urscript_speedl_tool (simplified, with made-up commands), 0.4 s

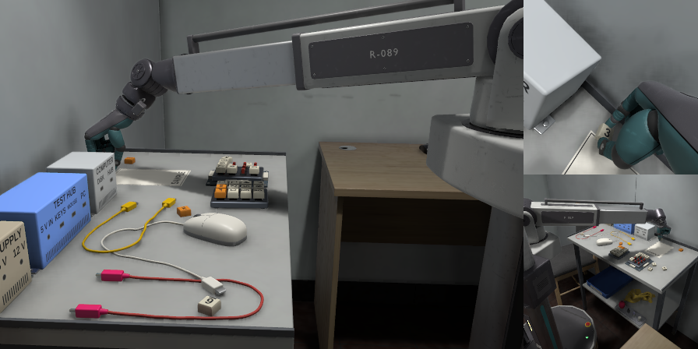R -352 315 1058, 0 100 0, -100 0 -8, 0, tips 14 33 122, 16 63 122, 7 32 76, -8 29 68, -17 31 59. Base. Camera 350, 0 29 96, 100 -2 0

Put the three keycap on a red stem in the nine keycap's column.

speedl(in_tool([-0.028, -0.248, -0.088, -0.01, 0.00, 0.11]), a=5)
rq_move(255)
set_thumb([0.003, 0.000, 0.000])
set_index([0.000, 0.000, 0.000])
set_middle([0.000, 0.000, -0.010])
set_ring([0.001, 0.000, -0.008])
set_little([0.000, 0.000, 0.000])
set_base([0.000, 0.000, 0.000])
